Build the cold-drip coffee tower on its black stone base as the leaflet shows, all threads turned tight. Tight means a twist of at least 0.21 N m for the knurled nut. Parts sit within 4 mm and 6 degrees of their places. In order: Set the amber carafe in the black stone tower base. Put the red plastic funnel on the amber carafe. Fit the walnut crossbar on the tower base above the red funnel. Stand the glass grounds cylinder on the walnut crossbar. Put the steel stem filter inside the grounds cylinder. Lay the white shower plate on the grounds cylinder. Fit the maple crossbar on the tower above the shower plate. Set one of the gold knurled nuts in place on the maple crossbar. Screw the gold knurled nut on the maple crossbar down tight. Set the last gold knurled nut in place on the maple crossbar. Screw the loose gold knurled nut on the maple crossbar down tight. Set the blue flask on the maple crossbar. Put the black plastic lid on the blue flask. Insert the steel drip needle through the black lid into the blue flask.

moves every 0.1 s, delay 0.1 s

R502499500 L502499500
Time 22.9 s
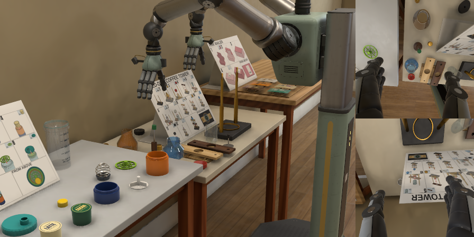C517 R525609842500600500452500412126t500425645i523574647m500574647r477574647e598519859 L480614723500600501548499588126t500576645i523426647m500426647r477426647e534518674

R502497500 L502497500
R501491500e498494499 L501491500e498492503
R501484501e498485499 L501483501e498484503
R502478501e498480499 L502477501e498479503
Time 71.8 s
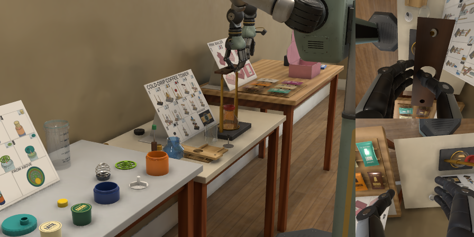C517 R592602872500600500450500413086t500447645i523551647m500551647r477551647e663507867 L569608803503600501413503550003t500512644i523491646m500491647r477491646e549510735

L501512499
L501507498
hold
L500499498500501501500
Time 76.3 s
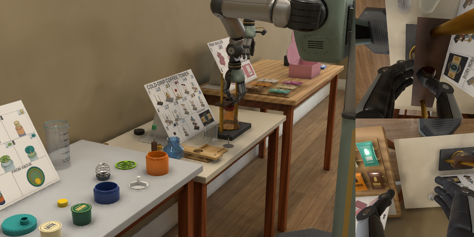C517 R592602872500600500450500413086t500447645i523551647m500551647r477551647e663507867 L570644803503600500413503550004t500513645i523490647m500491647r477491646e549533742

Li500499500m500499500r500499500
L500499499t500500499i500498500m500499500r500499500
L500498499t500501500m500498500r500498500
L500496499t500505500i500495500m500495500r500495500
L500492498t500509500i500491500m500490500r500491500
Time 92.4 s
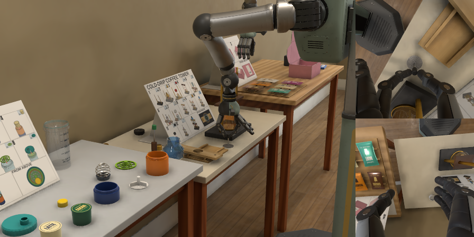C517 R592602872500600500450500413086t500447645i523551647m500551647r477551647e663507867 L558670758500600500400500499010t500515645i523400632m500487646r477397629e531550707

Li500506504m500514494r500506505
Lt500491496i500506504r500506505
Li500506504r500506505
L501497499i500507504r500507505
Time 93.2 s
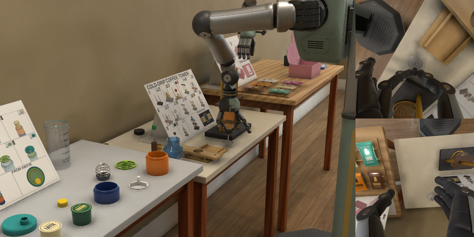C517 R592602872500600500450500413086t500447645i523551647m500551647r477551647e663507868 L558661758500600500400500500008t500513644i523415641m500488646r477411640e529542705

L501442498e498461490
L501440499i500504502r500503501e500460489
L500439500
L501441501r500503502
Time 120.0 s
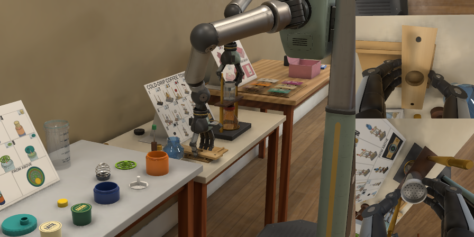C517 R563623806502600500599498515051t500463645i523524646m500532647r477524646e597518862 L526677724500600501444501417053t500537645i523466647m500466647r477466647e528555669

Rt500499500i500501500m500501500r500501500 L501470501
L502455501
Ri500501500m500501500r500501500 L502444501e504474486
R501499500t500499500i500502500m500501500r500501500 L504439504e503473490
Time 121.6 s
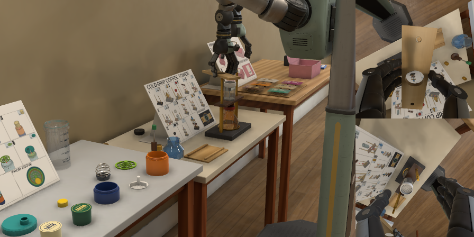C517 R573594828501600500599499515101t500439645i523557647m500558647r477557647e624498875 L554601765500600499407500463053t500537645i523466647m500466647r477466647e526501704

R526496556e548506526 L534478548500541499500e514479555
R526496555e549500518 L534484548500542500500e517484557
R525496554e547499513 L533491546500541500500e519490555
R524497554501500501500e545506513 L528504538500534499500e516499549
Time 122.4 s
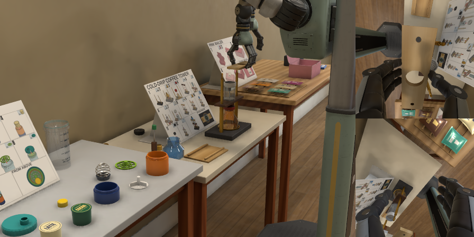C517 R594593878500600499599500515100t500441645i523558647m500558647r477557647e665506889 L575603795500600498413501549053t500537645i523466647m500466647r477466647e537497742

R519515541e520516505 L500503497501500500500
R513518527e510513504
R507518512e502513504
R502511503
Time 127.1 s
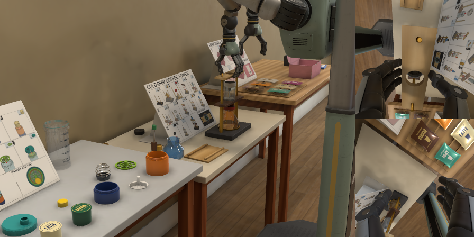C517 R600602891500600500599500515100t500441645i523558647m500558647r477557647e671513892 L563613803503600500413503549053t500537645i523467647m500466647r477466647e533506743

hold
L500501498t500486498i500504500m500508499r500504500
Lt500500503i500490502m500496502r500492502
Lt500518505i500459499m500483503r500459499
Lt500533502i500442489m500466501r500442489
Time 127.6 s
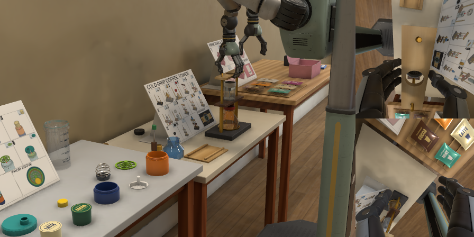C517 R600602891500600500599500515100t500441645i523558647m500558647r477557647e671514892 L562613803503600499413503549060t500540647i523455649m500462648r477456649e533506743

Lt500535498i500444482m500465498r500445483
Lt500526496i500470486r500470486
Lt500514496i500487491r500487491
Li500495495m500496499r500492493
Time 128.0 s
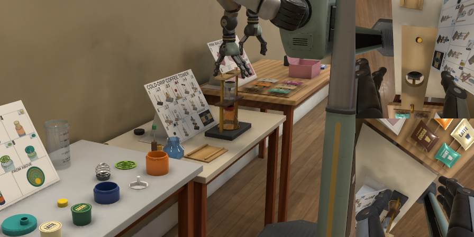C517 R600602891500600500599500515100t500441645i523558647m500558647r477557647e671514892 L563613803503600499413503549126t500572646i523404634m500428647r477404634e533506743

Li500493494
L500492499t500499499i500493494m500503500e503493500
L501479499t500494499m500508500
L500469497t500491500m500511500
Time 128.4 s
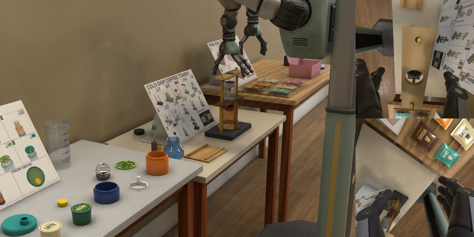C517 R600602891500600500599500515100t500441645i523558647m500558647r477557647e671513892 L563609803503600499413503549124t500572645i523398630m500430647r477398629e534503742

L496464495t500490500m500511500
L486469489t500490500m500510500
L472482479500502500500t500492500m500511500
L460494471500503500500t500493500m500511500e491495466
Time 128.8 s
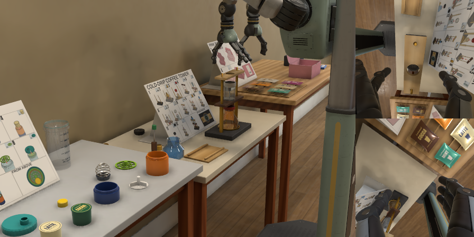C517 R600602891500600500599500515100t500441645i523558647m500558647r477557647e671513892 L556597799503600500414502550100t500561646i523397629m500443647r477398629e533496732

L454503466500503500500t500494499m500511499e490500464
L453508465500503500500t500494499m500511499e489505465
L452510465500503501500t500493499m500511500e490507467
L453512466500503501500t500492500m500506501e492508471
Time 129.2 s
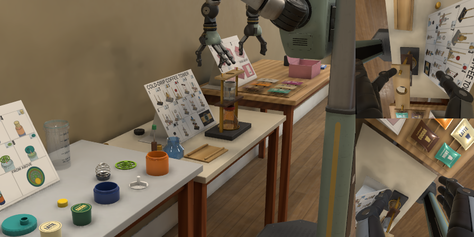C517 R600602890500600500599500515100t500441645i523558647m500558647r477557647e671513892 L534600784502600500416502554080t500554645i523397629m500457646r477398629e528497716

L454514466500503501500t500491500m500505500
L454515466500503501500t500490500m500504500
L454516466500503501500t500490500e491520475
L453516466500502501500t500496500m500501500e490525476
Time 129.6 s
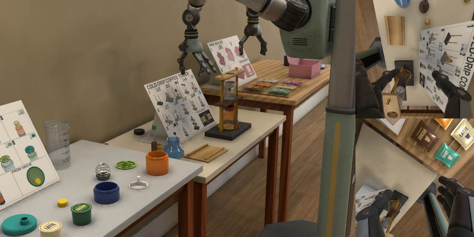C517 R600602891500600500599500515100t500441645i523558647m500558647r477557647e671514892 L513607770502600500419501558065t500545645i523397629m500462647r477398629e525503703

L453516465500502501500t500498500i500501501m500509499r500501501e492525478
L454517466500503501500i500501500m500501500r500499500e494521483
L455519467500503501500t500496500e495520488
L458524470500503501500t500494499m500504499r500501501e494525492
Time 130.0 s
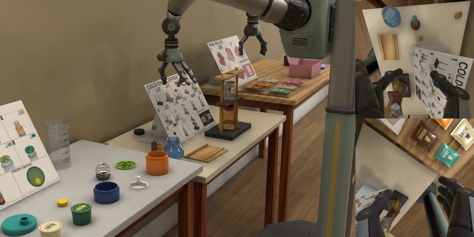C517 R600602890500600500599500515100t500441645i523558647m500558647r477557647e671513892 L492615755501600500421501562060t500542645i523400631m500465646r477397629e522513694

L465533475t500496500i500496496m500498500r500501500e493531495
L476542482500501501500i500496496e492536502
L490550492500501501500i500496496r500499499e493537506
L499556498i500496496r500499500e494539508
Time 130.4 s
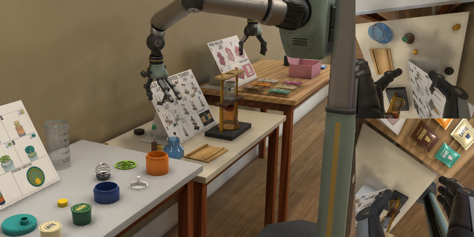C517 R600602890500600500599500515100t500441645i523558647m500558647r477557647e671514892 L481634747501600500423501563057t500539645i523401633m500464646r477398629e519528693

L502558501i500496496e495539512
L502559501i500496496e497537517
L501557500
L501548500
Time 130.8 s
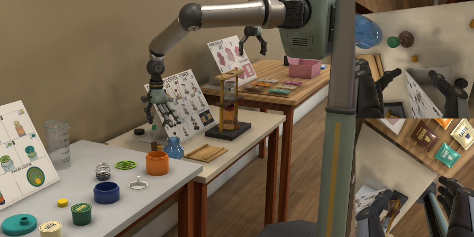C517 R600602890500600500599500515100t500441645i523558647m500558647r477557647e671514892 L481660747501600499423501563057t500539645i523402633m500463646r477397629e518544699

L501535499
L501519500i500496496
L501507500
hold
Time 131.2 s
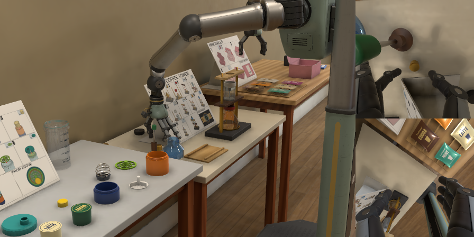C517 R600602890500600500599500515100t500441645i523558647m500558647r477557647e671514892 L481670748500600500423500563057t500539645i523402633m500463646r477398629e519551703

L501499499
Li500496496
hold
Li500494494
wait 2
L502503500500498500500t500497500i500496496m500503500
L503507501500496500500t500495500m500505500
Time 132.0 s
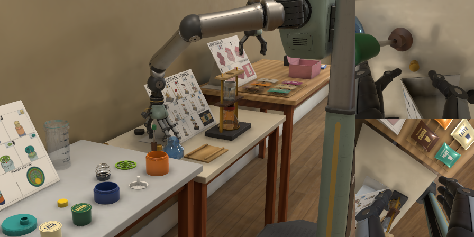C517 R600602890500600500599500515100t500441645i523558647m500558647r477557647e671514892 L481670748500600500422500563057t500538645i523401632m500463646r477398629e519551703

L503509501500497500500
L502510500501498500500t500495500m500505500
L501515500t500499500m500501500
L501520500t500494499i500497497m500508499r500501501
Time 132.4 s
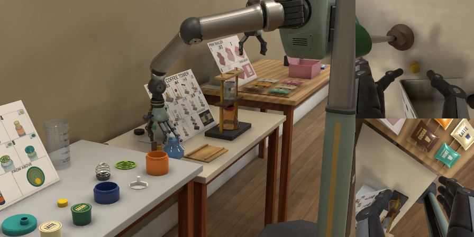C517 R600602890500600500599500515100t500441645i523558647m500558647r477557647e671514892 L482675748500600500420500559048t500534645i523402633m500468646r477398629e519555704

L501513499t500498500i500496496m500501500r500500499
L501504499t500496499m500504499
Lt500499500m500499500
Lr500496496
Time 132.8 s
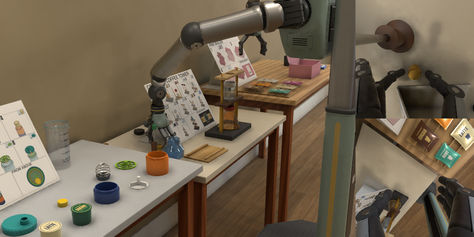C517 R600602890500600500599500515100t500441645i523558647m500558647r477557647e671514892 L482680748500600500420500560041t500531645i523402633m500472646r477400632e520558706

Lm500500501r500496497
Lt500496501m500504501
L500500499499499501500t500492500m500508500
Lt500495500m500501500
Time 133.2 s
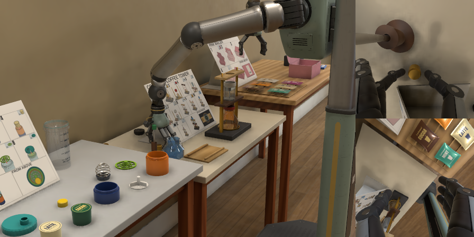C517 R600602890500600500599500515100t500441645i523558647m500558647r477557647e671514892 L482680748500600500419500559036t500528645i523402633m500475647r477398630e520558706

Lt500493498i500496497m500511497r500501501
Lt500499500i500495496m500501500r500500499
Lt500496500m500504500
Lt500498500m500503500r500500499
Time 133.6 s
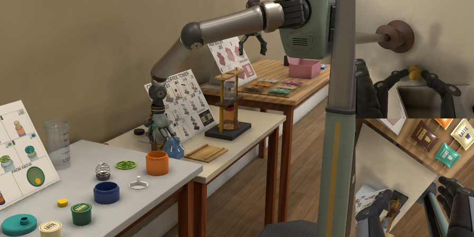C517 R600602890500600500599500515100t500441645i523558647m500558647r477557647e671514892 L482680748499600500419500559027t500524644i523399630m500479646r477399630e520558706

Lt500487496i500501501m500518493r500502502
Lt500479491i500505504m500531485r500503503
Lt500476489i500508506m500533482r500505504
Lt500476490i500507506m500533483r500506505
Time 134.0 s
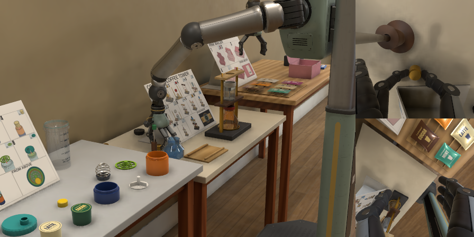C517 R600602890500600500599500515100t500441645i523558647m500558647r477557647e671514892 L482680748500600500419500559021t500521644i523403634m500482645r477401632e520558706

Lt500477490i500506505r500506505
L501496500i500507504r500507505
L501484500r500507504
L500470499i500503502r500507504
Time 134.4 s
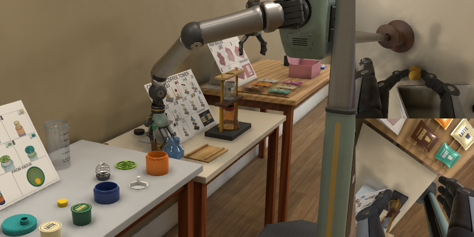C517 R600602890500600500599500515100t500441645i523558647m500558647r477557647e671514892 L482678748499600500419500559020t500520644i523413641m500482645r477409638e519556705

L500454498r500507504
L502444499e496465485
L503438501500498499500r500506503e499463486
L507438504500495499500r500505503e500466488
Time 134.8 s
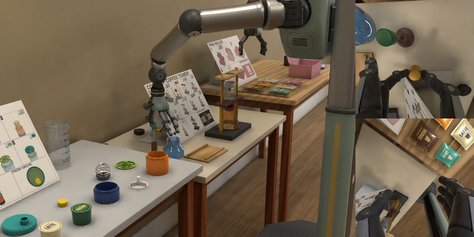C517 R600602890500600500599500515100t500441645i523558647m500558647r477557647e671514892 L482655749499600500419500558020t500520644i523414642m500482645r477416641e518541697

L513441510500490500500
L519444516499484500500r500504502
L526449521499479499500r500504502
L531453526500474499500e502472511
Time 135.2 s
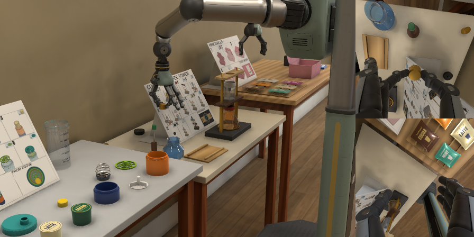C517 R600602890501600500599500515100t500441645i523558647m500558647r477557647e671514892 L490630755499600500408500538020t500520644i523413642m500482645r477420644e519530693

L535458529500471500500e503466518
L537461532499469500500e503470524
L540466534499467500500e504472528
L541470534500466500500e507470531
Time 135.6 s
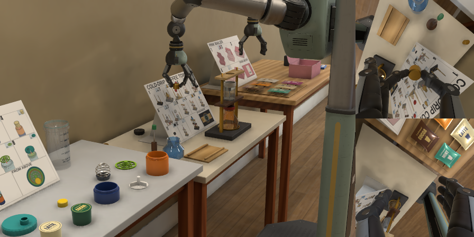C517 R600602890500600500599500515100t500441645i523558647m500558647r477557647e671513892 L506613769500600499400500492020t500520644i523413641m500482645r477422645e521516702

L542473535500465500500e508473532
L543474536500464500500e509478534
L543476537501464500500e510482535
L543479537501463500500e513482536
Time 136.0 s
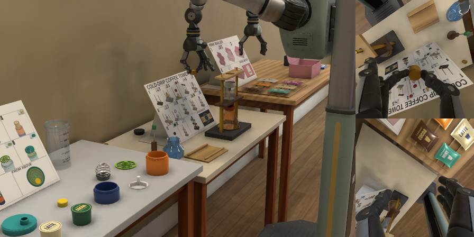C517 R600602891501600500599500515100t500441645i523558647m500558647r477557647e671514892 L525602786500600499418499443020t500520644i523413641m500482645r477422645e525505716

L544480537501462499500e515483539
L545481537500462499500e517484539
L545483537501462500500e517491540
L545486538501462500500e521491540
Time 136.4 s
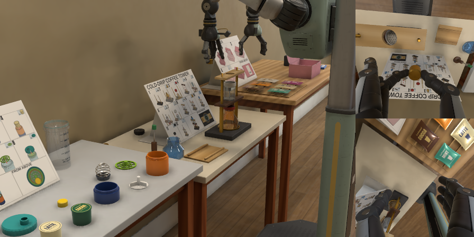C517 R600602891500600500599500515100t500441645i523558647m500558647r477557647e671513892 L545594803501600500463500407020t500520644i523413641m500482645r477422645e532498733

L545491538501462500500e522495542
L545496538501462500500e520505543
L540508533501467500500e516515540
L532518526501473500500
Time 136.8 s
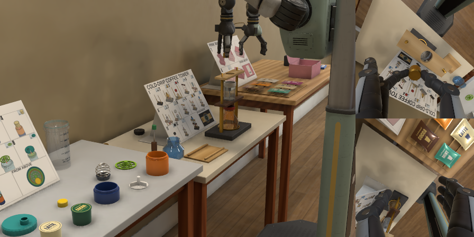C517 R600602891500600500599500515100t500441645i523558647m500558647r477557647e671513892 L564593820501600500517500401020t500520644i523413641m500482645r477422645e541499751

L518522514501484500500
L507522504501493500500
L502513499
hold
